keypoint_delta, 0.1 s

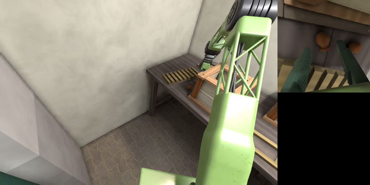R 498 658 805, -13 96 -23, -47 -26 -84, 48. Base. Camera 723, 0 71 70, 100 0 0

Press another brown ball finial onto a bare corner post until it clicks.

R500509500500500500500500500 B500500500
